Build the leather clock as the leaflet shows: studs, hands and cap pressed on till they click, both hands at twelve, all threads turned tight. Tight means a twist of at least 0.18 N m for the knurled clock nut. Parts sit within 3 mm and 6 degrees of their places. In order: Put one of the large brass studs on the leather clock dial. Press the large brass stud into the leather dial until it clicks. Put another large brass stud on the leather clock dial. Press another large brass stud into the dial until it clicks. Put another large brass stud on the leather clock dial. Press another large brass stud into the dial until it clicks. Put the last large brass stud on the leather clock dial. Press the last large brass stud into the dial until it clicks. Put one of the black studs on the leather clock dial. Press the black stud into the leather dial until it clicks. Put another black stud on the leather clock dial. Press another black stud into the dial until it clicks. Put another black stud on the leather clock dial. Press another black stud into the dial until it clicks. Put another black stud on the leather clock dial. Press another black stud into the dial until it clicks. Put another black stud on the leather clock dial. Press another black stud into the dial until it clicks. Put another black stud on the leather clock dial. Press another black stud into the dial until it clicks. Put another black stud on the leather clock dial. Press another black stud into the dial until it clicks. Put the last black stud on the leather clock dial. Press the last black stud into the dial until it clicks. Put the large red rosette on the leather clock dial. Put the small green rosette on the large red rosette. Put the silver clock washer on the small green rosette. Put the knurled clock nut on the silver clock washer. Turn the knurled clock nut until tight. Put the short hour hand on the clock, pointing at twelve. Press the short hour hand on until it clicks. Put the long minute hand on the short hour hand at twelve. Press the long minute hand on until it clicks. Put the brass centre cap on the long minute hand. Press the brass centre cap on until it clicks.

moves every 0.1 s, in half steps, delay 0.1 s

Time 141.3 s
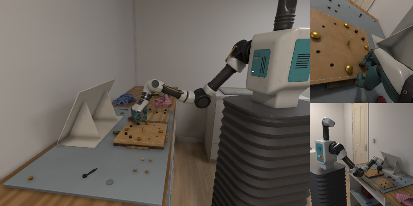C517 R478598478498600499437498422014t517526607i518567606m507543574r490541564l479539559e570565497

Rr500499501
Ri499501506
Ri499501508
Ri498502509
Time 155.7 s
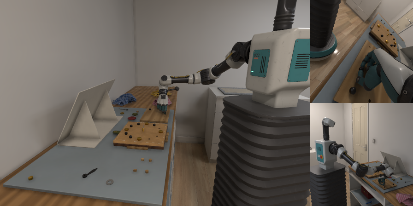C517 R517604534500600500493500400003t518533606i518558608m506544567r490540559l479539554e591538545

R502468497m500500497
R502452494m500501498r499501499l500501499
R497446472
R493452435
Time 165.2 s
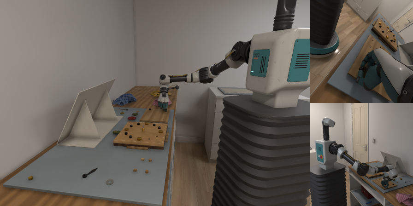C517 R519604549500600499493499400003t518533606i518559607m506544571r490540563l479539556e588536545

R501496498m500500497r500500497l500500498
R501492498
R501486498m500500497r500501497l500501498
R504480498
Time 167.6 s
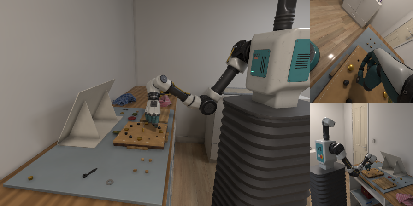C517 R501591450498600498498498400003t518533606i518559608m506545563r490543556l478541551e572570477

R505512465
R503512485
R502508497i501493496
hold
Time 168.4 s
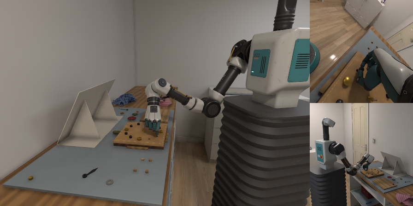C517 R502595439500600500501500400003t518533606i518559608m506545563r490543556l478541551e573570467

R505518496
R504514498
hold
hold
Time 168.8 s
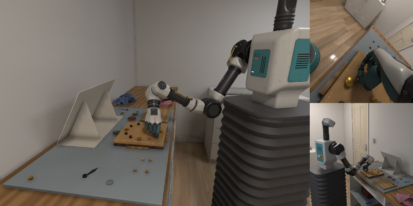C517 R502598439500600500501500400003t518533606i518559608m506545563r490543556l478541551e574570467

hold
R501502498t500503498i501495497
R501506498t500501499i500498499
Rt500499500i500501500
R504500498t500496500i500503500
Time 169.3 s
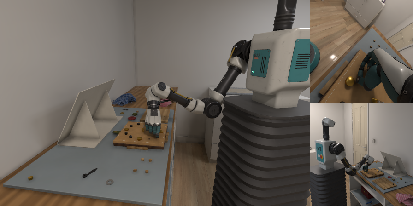C517 R502600439500600500501500400003t518533606i518559608m506545563r490543556l478541551e574571467

Rt500494502i500505500
R502494497t499492501i499508500m500499505r500498504l500499502
R502482501t500497500i499506500m500498507r500499503l500498505
R500472507m500498508r500498507l500499504
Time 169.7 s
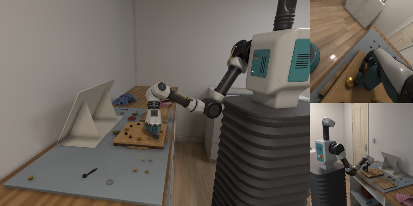C517 R502599438500600500501500400014t517526608i518565608m506544565r490542558l478541552e574571467

R501476520m500500506r500499504
R501490530m500501504l501500502
R503504528m500501503r500500502
R502514516r500500502
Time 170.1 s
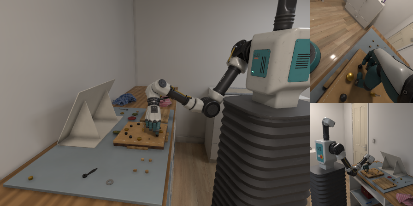C517 R502596443500600500501500400014t518526607i517567608m506543573r490541562l478540556e573571470

R501520506r500500502l500500502
R502526504r500500502
R502534504503500499500i500500502l500500502
R503538507
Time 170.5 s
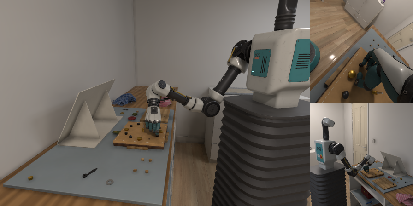C517 R501598443499600498502498400013t518527607i518567604m506543574r490541565l478540558e573571473

Ri499500506r500499501
Ri499501508
Ri498502510
hold
Ri498503511
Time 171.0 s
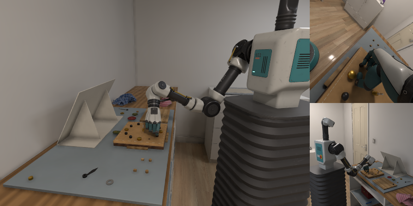C517 R501599443498600497502497400013t518527607i518566603m506543574r490540566l478540559e573571473

R505532511i498504511
R503526509
R503520509
R503512509
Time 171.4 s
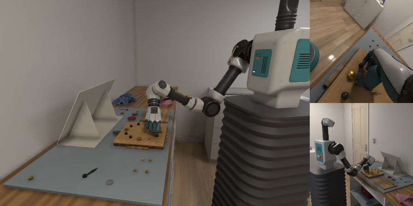C517 R502598443498600497502497400013t518527607i518565606m506543574r490540566l478540559e573571473

R503504507
R502496504i499504506
R500486510504502498500i499503504
R498472521503506499500i499502502
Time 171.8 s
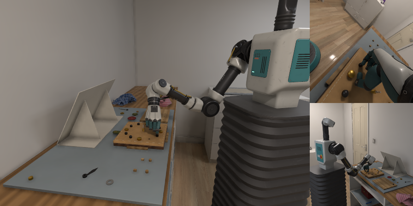C517 R502596444500600499502499400014t518527607i517568612m506543574r490540566l478540559e573571473

R493470549502512501500i500500499
R492478586502522501500i501498495
R491492617500530500500i501497495
R488496635500534500500i501498496
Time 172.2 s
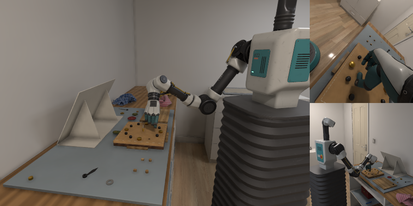C517 R500592456500600500491500400014t518527607i517568610m506543574r490540566l478540559e573570483

R486498638500536500500
R486498638500536500500
R486498638500536500500
R487496636500536500500
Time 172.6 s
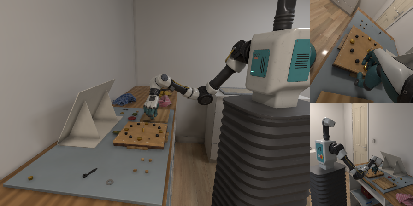C517 R498592481500600500470500405013t518527607i517567608m506543574r490540566l478540559e578564511

R486496638500536500500
R484496637502534501500
R484498637502534501500
R485498640500536500500
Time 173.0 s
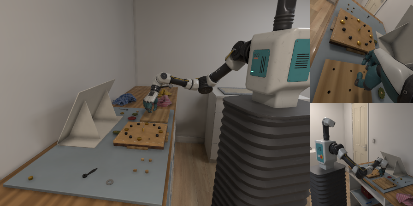C517 R495592508500600500448500414013t518527607i517567608m506543574r490540566l478540559e584551532

R485498640500536500500
R486496638502536501500
R487500629502534501500
R489504616502530501500
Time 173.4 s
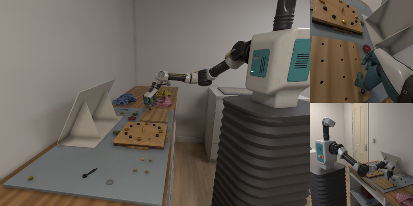C517 R491592539500600500427500432013t518527607i517567608m506543574r490540566l478540559e586540542

R493516582500520500500
R496532541502510501500
R499536509502504501500
R501526498
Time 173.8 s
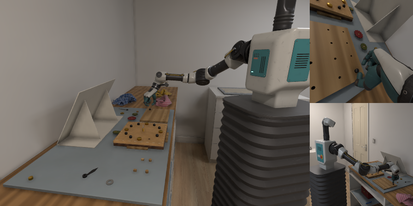C517 R490597554500600499419499441013t518527607i517567608m506543574r490540566l478540559e582538541

R502512497
hold
R502498497
hold
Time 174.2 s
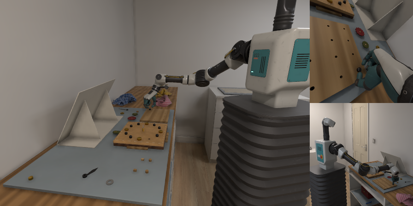C517 R490600554499600500419499441013t518527607i517567608m506543574r490540566l478540559e581541539

hold
R499506497
R499516497t500504500i501495500
R501520496
R502516497t500504500i500495500
R502508497t500503500i500495500
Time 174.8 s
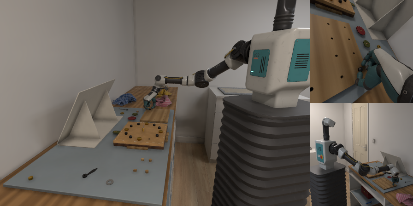C517 R489603553499600500419499441009t518529607i518563608m506543574r490540566l478540559e580542538

Ri500495500
Rt500502500i501495500
Rt500501500i500499500
Rt500501499i500498499r500500499
